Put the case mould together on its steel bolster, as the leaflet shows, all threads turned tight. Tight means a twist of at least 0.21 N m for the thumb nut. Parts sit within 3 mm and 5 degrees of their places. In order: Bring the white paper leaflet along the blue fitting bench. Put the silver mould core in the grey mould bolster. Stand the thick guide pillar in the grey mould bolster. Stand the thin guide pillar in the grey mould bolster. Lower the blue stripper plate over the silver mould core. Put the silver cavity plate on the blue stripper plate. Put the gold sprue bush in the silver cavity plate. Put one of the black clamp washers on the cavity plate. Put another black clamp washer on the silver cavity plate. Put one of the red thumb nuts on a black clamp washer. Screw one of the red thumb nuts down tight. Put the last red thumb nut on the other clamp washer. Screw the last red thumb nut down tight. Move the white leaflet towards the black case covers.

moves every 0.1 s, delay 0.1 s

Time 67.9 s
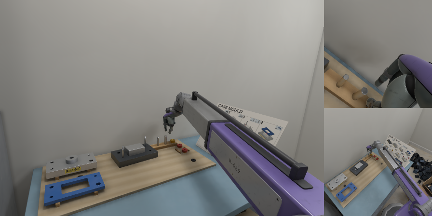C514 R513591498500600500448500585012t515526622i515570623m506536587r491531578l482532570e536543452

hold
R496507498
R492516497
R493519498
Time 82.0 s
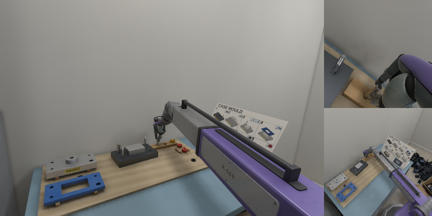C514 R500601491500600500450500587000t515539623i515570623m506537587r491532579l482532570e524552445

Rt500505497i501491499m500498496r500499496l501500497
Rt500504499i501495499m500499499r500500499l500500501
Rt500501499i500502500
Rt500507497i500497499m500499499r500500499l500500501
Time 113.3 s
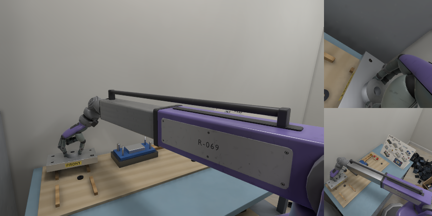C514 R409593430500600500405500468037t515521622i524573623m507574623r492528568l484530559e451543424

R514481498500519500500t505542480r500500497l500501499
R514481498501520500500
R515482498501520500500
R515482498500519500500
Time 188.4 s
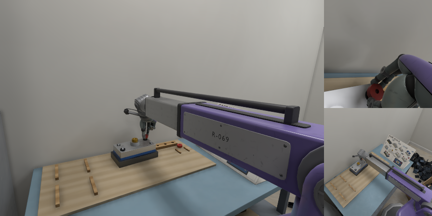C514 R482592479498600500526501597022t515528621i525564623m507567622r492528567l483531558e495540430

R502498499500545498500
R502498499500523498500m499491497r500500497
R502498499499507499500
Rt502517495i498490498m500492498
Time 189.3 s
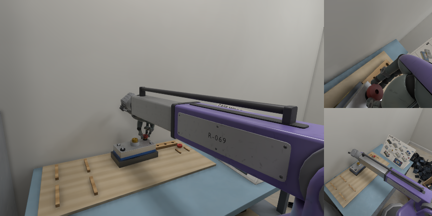C514 R482592480500600500569500572023t515527622i524565623m506567623r492529564l483531557e480540436

R501499499500492500500t500499500i499501500m500501500
R502499499500484500500m500501500
R501499499500475500500t499497500i500503500m500503500
R502499499500462500500t499495500i500507500m500505500r500500503l500500502
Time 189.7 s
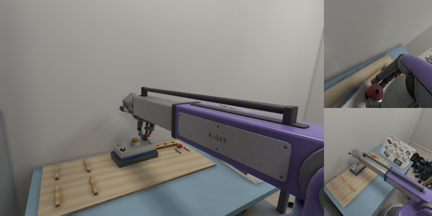C514 R482592480500600500559500581027t516525622i524567623m506568623r492528565l483530557e482540434

R502499499500451500500t499495500m500504500r499501506l500501508
R502498498500446501500t500498500i500504500r499501506l500500506
R501498499500446501500i500501500r499503507l500501509
R502498500501445501500t500501500r500502505l500501506
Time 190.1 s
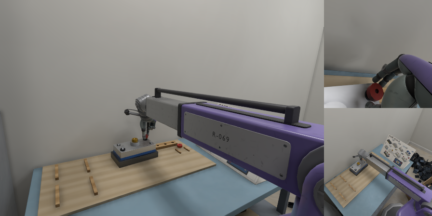C514 R482592479501600499499501600038t515521622i524573623m506573623r492529570l483531562e498540430

R502498500501445502500r500502505l500501505
R502498500500445502500l500501504
R502498500500445502500r500500502
R502499500499445501500
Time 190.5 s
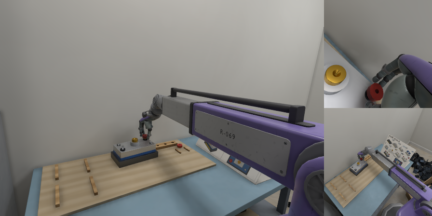C514 R482592479502600500429501570037t515521622i524573623m506573623r492531577l482531568e513540439

R501499500499445501500
R501498500499445501500l500501501
R501498500499449501500
R501498500499467501500
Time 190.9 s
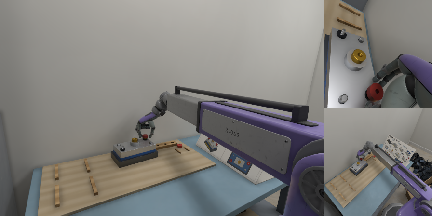C514 R482592479501600501400501498037t515522622i524573623m506573623r492531578l482532570e517540459

hold
hold
hold
hold
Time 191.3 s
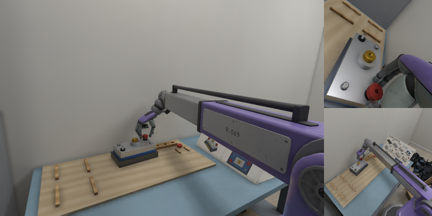C514 R482592479500600500405500470037t515522622i524573623m506573623r492531579l482532570e515540467

R501499499499501500500t500503500i500495500m500496500
R501499499500502500500t500505500i500493500m500495500
R501499499500503500500i500493500m500495500
R501498499500504500500t500504500i500493500m500495500
R501498500500504500500t500499500i500493499m500495500
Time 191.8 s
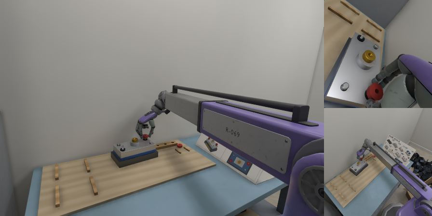C514 R482592479500600500404500472028t515525622i524567623m506568623r492531579l482532570e515540466

R501499500500504500500i500498500m500497500
R501499499500508500500t501508498i499494499m500496498r500500498l500500499
R502499499500515500500t502518495i498491498m500494497r500499496l501499496
R502499499501531500500t503523492i498488497m500490495
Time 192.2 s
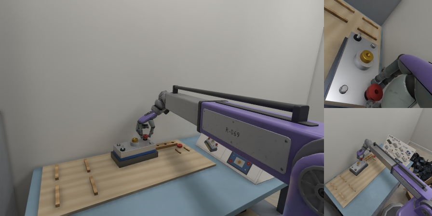C514 R482592479500600500402500480026t515524622i524565623m506566623r492531578l482532570e516540465

R501499500501547500500r500499496l502499496
R501499499501555500500t503518494m500491496r500499496l502500496
R501498499501557500500t503520493m499490496r500499496l501500496
R501498499501556500500r500499496l501499496
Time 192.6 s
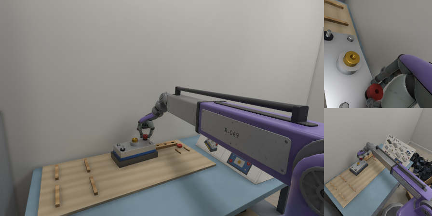C514 R482592479501600499408501539023t515527621i524565623m507566622r492530574l483531565e517540449

R501499499501557500500r500499496l500499496
R501499499501557500500i498488497r500499496l500499496
R501499499501557500500r500499496
R501499500501557499500r500499496l500501498
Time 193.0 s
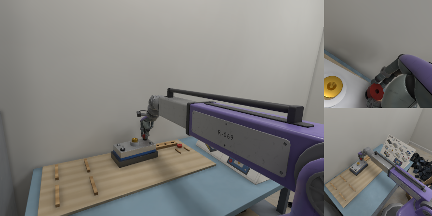C514 R482592479499600498465501594023t515527621i525565623m506566622r492529569l483530559e506540432

R501498500501558498500
R501498499500557498500
R501498499500553499500i497488497r500501498
R501498499500534499500
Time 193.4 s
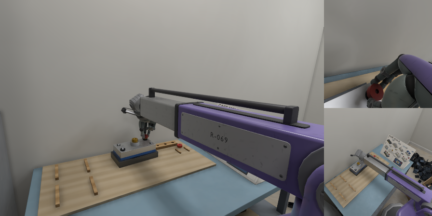C514 R482592479499600500545501589023t514527621i525564623m506566622r492528566l483531557e487540432

R502498499500514498500
R502498499t504516495i498490498m500491497r500501497l501500500
Rt503514496m500492498
Rt503516495m500491497
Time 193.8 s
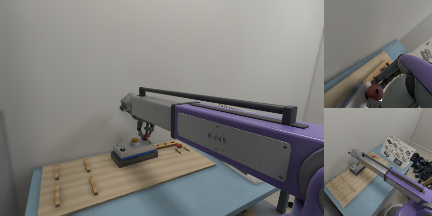C514 R482592479500600500570500572023t515527621i524565623m506566622r492529565l483531557e479540436

Rt501509498i499494499m500496499r500500499
R501498499500498500500t500501500i500501500m500500499r500500501l500500501
R501499499500496500500t500500499m500501500
R501499499500494500500i500501500m500501500
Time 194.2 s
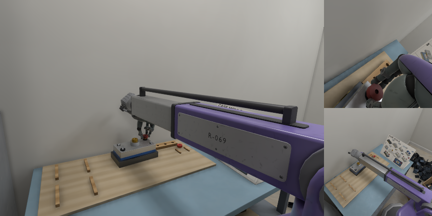C514 R482592479500600500568500573026t515526622i524566623m506567623r493529565l483531557e479540436

R501499499500489500500t500500499i500501500m500501500
R501499499500480501500t500499500m500501500
R501499499500468501500t500495500i500505499m500505499
R502499499500456500500t500495501i499508499m500506500r499501506l499501504
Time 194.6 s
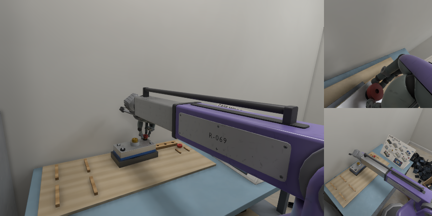C514 R482592479500600500551500586029t515525621i524568623m506569623r493529565l483531557e483540433

R502498499500448500500t500497501i499506500r499501507l499500506
R502498499500446501500t500500501i500502500m500501500r499501505l500500510
R502498499500446502500r499501507l500501507
R502498500500446502500r500500505
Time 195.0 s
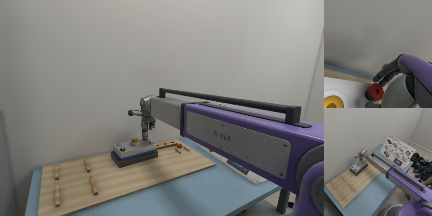C514 R482592479501600499479501598038t515521622i524574623m506574623r492530572l482531564e500540430

R502498500501445502500r500501503l500501502
R502498500500445502500r500501502l500500502
R501499500500446501500l500500504
R501499500499445501500
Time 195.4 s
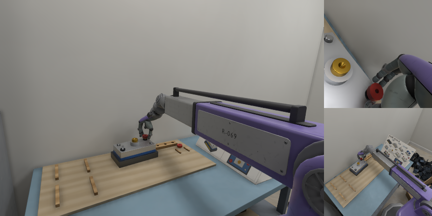C514 R482592479501600500416501555037t515522622i524573623m506573623r491531577l482532568e515540441

R501498500499445501500l500500502
R501498500499445501500
R502498500499457501500
R501498500498478501500
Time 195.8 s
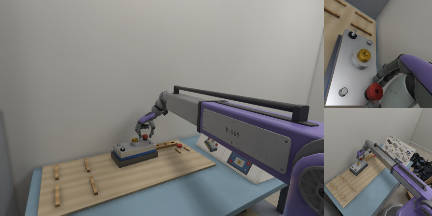C514 R482592479501600502402501480037t515522622i524573623m506573623r491531578l482532570e517540461

hold
R501498499499499500500
hold
R501499499t500503499i500499500m500499500
R501499499500502500500t500506499i500496500m500496500
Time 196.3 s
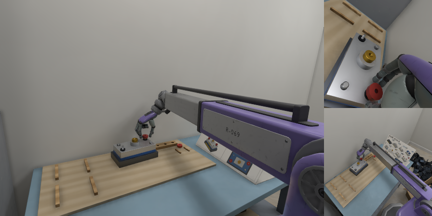C514 R482592479500600500405500470037t515522622i524573623m506573623r491531578l482532570e515540467

R501499499500503500500
R501499499500503500500t500504500i500496500m500496500
R501499499500504500500t500503500i500496500m500496500
R501499499500504500500t500498500i500496500m500496500
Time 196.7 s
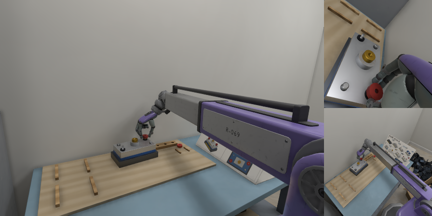C514 R482592479500600500404500473028t515526622i524569623m506569622r491531578l482532570e516540467

R501499499500504500500i500495500m500496500
R501499499500508500500t501505499i499498500m500499500r500500499
R501499500500515500500t502514497i499495499m500495498r500499496l501500498
R501499499500531500500t502521493i498491497m500491496l501499496
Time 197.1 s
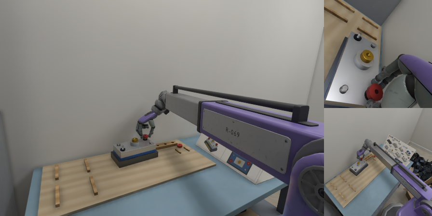C514 R482592479500600500402500480027t515525622i524566623m506567623r491531578l482532570e516540465

R501499499501546500500t502521493i499490497m500490496r500499496l502499496
R501499499501555500500t502521493i498488497m500490496r500499496l502499496
R501498499501557500500r500499496l502500496
R500498499501557500500r500499496l501499496
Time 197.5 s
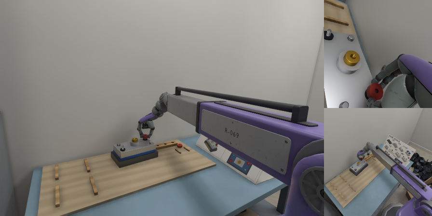C514 R482592479501600499408501538023t514528621i524566623m506566622r492530574l483531565e517540449

R500499499501557500500r500499496l501499496
R500499499501556500500r500499496l500499496
R500499499501557500500
R500499499501558499500t504520493r500499496
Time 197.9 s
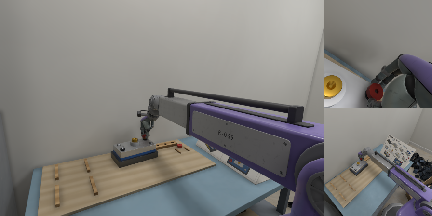C514 R482592479500600498465502594023t514528622i524566623m506566622r492529570l484530560e506540433

R500499500501557498500
R501499500501557498500r500500496l500501499
R501498500501553499500
R501498500500535499500
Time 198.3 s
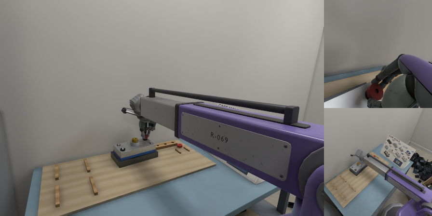C514 R482592479499600499545501589023t514528622i524566623m506566622r492528567l483530558e487540432

Rt504521493r500500497
R501498500500503499500
hold
hold
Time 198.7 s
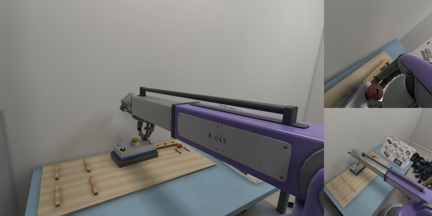C514 R482592479499600500570500572023t513528622i523566623m506566622r492528565l483531557e480540436

R501498500500498500500t503511497i499495499m500495498r500500499
R501498499500497500500t501500500i500499500m500499500r500500501l500500501
R501498499500495500500t500499500i500501500m500501500r500500501l501500500
R501499500500492500500r500500499l501500500
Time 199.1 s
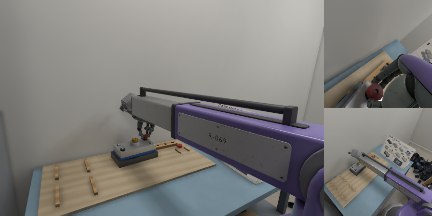C514 R482592479500600500568500573025t514527622i524567623m506566622r492528565l483531557e480540435

R501499500500484500500t500499500i500501500m500501500r500500499l500500499
R501499499500474500500m500501500l499500500
R502499498500462500500t500496500i500505500m500505500r500500501l500500501
R501499499500452500500m500506500r499501505l500500502
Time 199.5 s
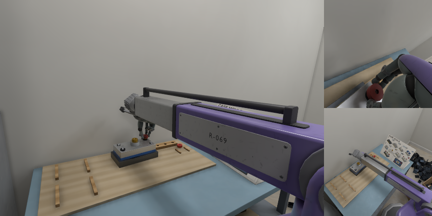C514 R482592480500600500550500587028t514525622i524568623m506568623r492528565l483531556e485540432

R501498499500447501500t501497500r499501506l500501507
R502498499500446501500m500501500r499502509l499501511
R503498499500445501500r500502508l499501510
R503499500500446501500r500501503
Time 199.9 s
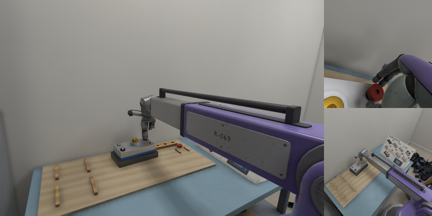C514 R482592479501600499479501598036t514522622i524573623m506574623r491529572l483531563e502540431

R502499500500446502500r500501502l500501504
R502499500500445502500r500501501
R502498500500445502500
R501498500499444501500
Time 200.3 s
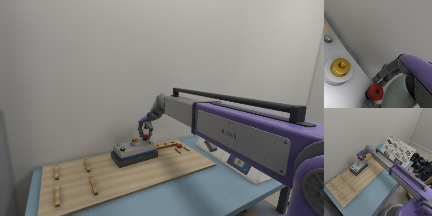C514 R482592479501600500417501555036t515522622i524573623m506573623r491531577l482532569e515540443

R501498499498445501500l500500501
R501498499498449501500
R501498500499467501500
hold
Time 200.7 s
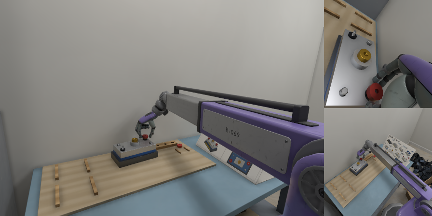C514 R482592479500600501402500481036t515522622i524573623m506573623r491532578l482532570e516540464

hold
R501499499499500500500
R501499499
Rt500504500i500497500m500497500
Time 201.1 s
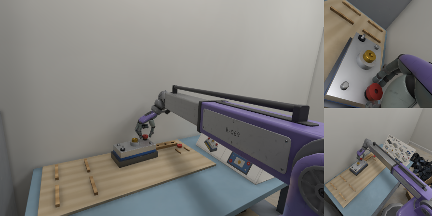C514 R482592479500600500405500470036t515522622i524573623m506573623r491532578l482532570e515540467

R501499499500502500500t500505500i500495500m500495500
R501499499500504500500t500505500i500495500
R501499499500504500500t500504500i500495500m500496500
R501498499500503500500t500499500i500495500m500495500
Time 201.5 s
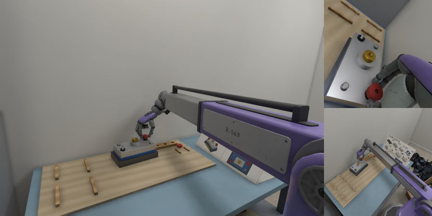C514 R482592479500600500404500472028t515526622i524569623m506569623r491532578l482532570e516540466

R501499499500503500500t501500500i500499500m501500500
R501499499500506500500t501509498i499496499m500497499r500499499l501500499
R502499500500511500500t502518495i499493498m500494497r500499496l501499497
R502499500500522500500t503522492i499489497m499490496l502499496
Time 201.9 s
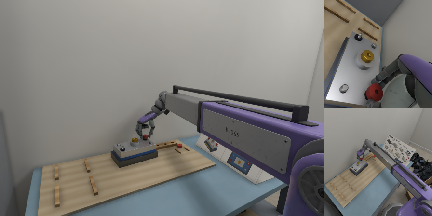C514 R482592479500600500402500478027t514526622i524567623m507568623r491532578l482532570e516540465

R501499499500540500500t503517494i499491498m499492497r500499496l502499496
R500499498501552500500t503514496r500499496l502500496
R500498499501556500500t503516495i498490498r500499496l501500496
R501498499501556500500t504518494i498489498m500492498r500499496l501499496
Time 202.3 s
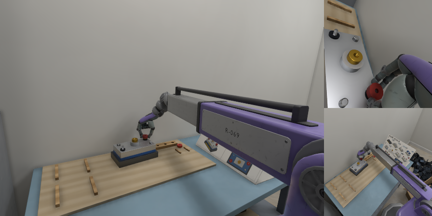C514 R482592479500600499404501529023t514528621i524567623m506566622r492530574l483531565e518540451

R501499499501556500500t504521493i498488497m500491497r500499496l501499496
R500499499501557500500r500499496
R500499499501557499500i498487497r500499496l500500498
R500499499501557499500r500499496
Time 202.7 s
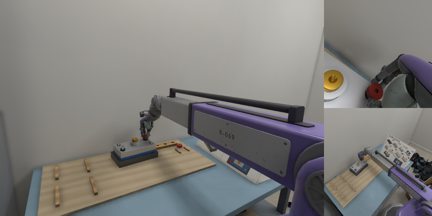C514 R482592479500600498455501590023t514528622i524566623m506566622r492529569l484530560e509540434

R500499499501557499500
R501499500501558499500r500500496l500501499
R501499500500558499500
R501498500500545498500
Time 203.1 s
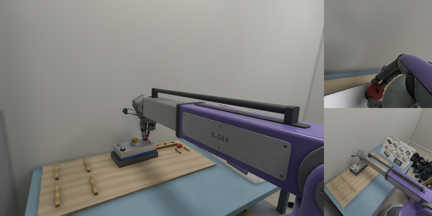C514 R482592479499600500535501594023t514529622i524566623m506566622r492528566l483530558e490540431

R501498500500523498500
hold
hold
Rt505515495i498491498m500494498r500501498l501500500
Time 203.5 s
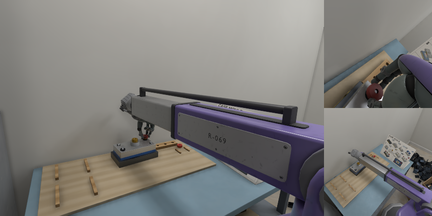C514 R482592479500600500570500572023t513528622i524566623m506566622r492528565l483531557e480540436

Rt504511497i499493499m500496499r500500498
R501498499500499500500t501504499i500498500m500499500r500500499l501500500
R501499499500497500500t499500500i501500500m500501500r500500501l500500501
R501499500500495500500t499500500i500500499
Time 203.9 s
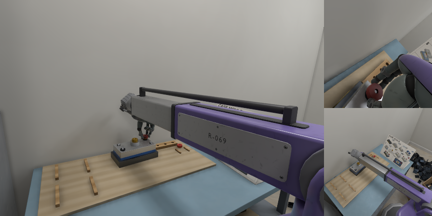C514 R482592479500600500569500572024t514528622i524567623m506567623r492529564l483531556e479540436

R501499500500492500500t500499500i499500500
R501499499500484500500i499501500m500501500
R501499499500474500500t500498500i500503500m500503500
R501499499500462501500t500495500i500506500m500506500r500500503l500500503
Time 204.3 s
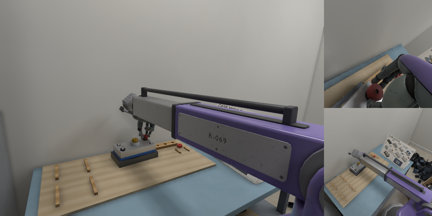C514 R482592479500600500559500581028t514526622i524568623m506568623r492529565l483531557e482540434

R502499499500452501500t501496500m500506500r500499505l500500505
R502498498500447501500i500502500m500503500r499502509l500499507
R502498499500445501500r499502507l500501508
R502498500501445501500
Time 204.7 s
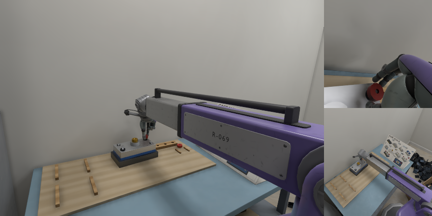C514 R482592479501600499499501600037t514522622i524574623m506574623r492528571l483530562e498540430

R503498500501446502500r500501503l500501504
R503499500500446502500r500501503
R502499500499445501500l500501502
R501498500499445501500l500501502
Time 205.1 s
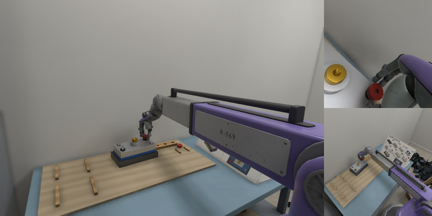C514 R482592479501600500429501570037t515522622i524573623m506574623r492531577l482531568e513540439

R501498499499445502500l500501503
R501498499499445502500
R501498500499449501500
R501498500499467500500
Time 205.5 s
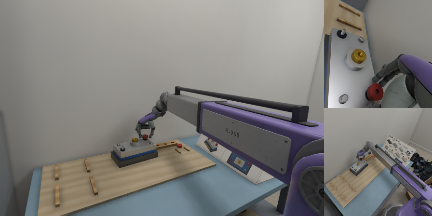C514 R482592479500600501400500498037t515522622i524573623m506574623r492531579l482532570e517540459

hold
hold
R501499499499500500500
hold
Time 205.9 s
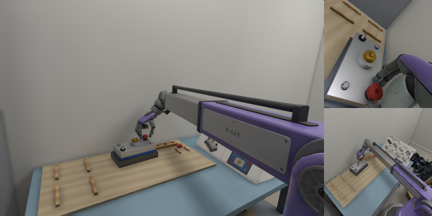C514 R482592479500600501405500470037t515522622i524573623m506574623r492531579l482532570e515540467

Rt500504500i500494500m501497500
R501498499500502500500t500506500i500493500m501495500
R501498499500503500500i499492500
R501499499500504500500t500505500i499492499m500495500
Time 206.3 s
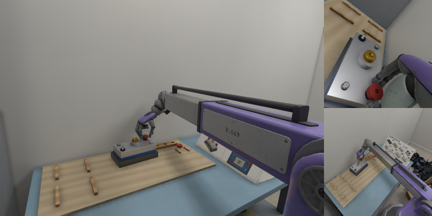C514 R482592479500600500404500471030t515525622i524568623m507571623r492531579l482532570e515540467

R501499500500504500500t501500500i500497500m500495500
R501499500500504500500m500495500
R501499500500506501500t501509498i499494499m499497499r500500498l500500499
R502499499500510501500t502517495i498490498m499494497r500499496l501499497
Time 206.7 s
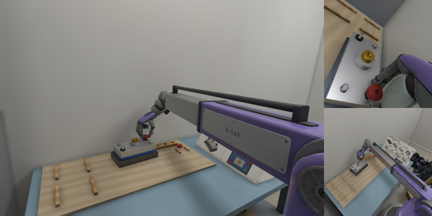C514 R482592479500600500403500476026t515525622i524566623m507567623r492531579l482532570e516540466

R502499499500522500500t502524492i498487497m499491496l501499496
R501499499500540499500t502516495i498490498m500494497r500499496l502499496
R501499499501552500500r500499496l502500496
R501499499501556500500t502517494i498489497m500493497r500499496l501500496
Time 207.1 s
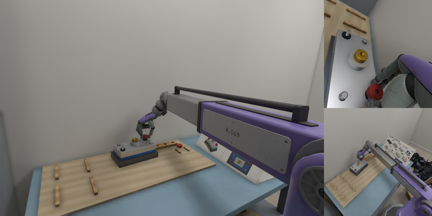C514 R482592479501600499400501509023t515528622i524565623m506567623r492531575l483531566e518540457

R501499499501556500500t502519493i498488497m500491497r500499496l501499496
R501499499501557500500t502521493i498487497m499490497r500499496l500499496
R501499499501558500500r500499496
R501499499501557499500t503520493r500499496l500500498
